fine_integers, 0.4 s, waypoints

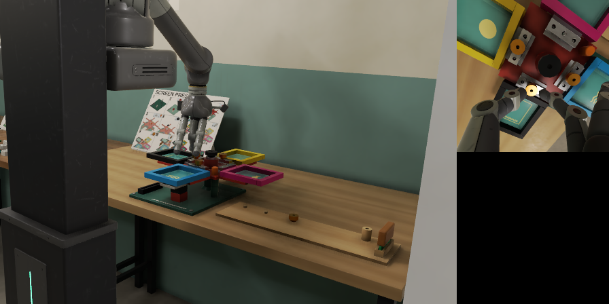R 532 172 939, 0 0 -100, -89 -45 0, 23, tips 0 -24 176, 30 125 157, 0 22 178, -30 125 157. Base. Camera -595 -775 1267, 79 57 -22, 59 -80 5
53245,17247,93907,-26784,16411,-40,2330,0,-2446,17586,3034,12485,15690,0,2214,17828,-3034,12470,15670,0,0,0

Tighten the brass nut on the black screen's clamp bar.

53491,17034,93932,-31259,2995,-59,2423,0,-2479,17565,3034,12480,15704,0,2291,17826,-3034,12408,15697,1,1,4
